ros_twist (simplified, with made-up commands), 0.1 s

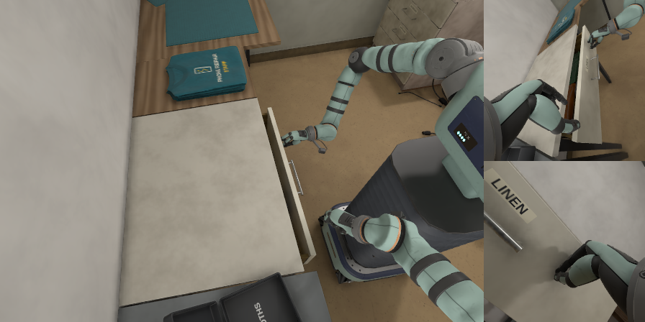R 474 -333 735, 77 0 -64, 64 1 77, 0, tips 12 32 104, 16 39 104, 5 36 61. L 433 78 911, 0 0 -100, -65 76 -1, 22, tips 13 -15 105, 13 -63 105, 5 -36 62. Base. Camera 691 256 1648, -4 -51 -86, -99 16 -5

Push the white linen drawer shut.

right_twist: {linear: {x: 0.143, y: 0.003, z: -0.012}, angular: {x: 0.00, y: 0.00, z: 0.00}}
right_gripper: {position: 0.000}
right_thumb: {thumb_x: 0.000, thumb_y: 0.000, thumb_z: 0.000}
right_index: {index_x: 0.000, index_y: 0.000, index_z: 0.000}
right_middle: {middle_x: 0.000, middle_y: 0.000, middle_z: 0.000}
left_twist: {linear: {x: 0.000, y: 0.000, z: 0.000}, angular: {x: 0.00, y: 0.00, z: 0.00}}
left_gripper: {position: 0.022}
left_thumb: {thumb_x: 0.000, thumb_y: 0.000, thumb_z: 0.000}
left_index: {index_x: 0.000, index_y: 0.000, index_z: 0.000}
left_middle: {middle_x: 0.000, middle_y: 0.000, middle_z: 0.000}
cmd_vel: {linear: {x: 0.000, y: 0.000}, angular: {z: 0.00}}
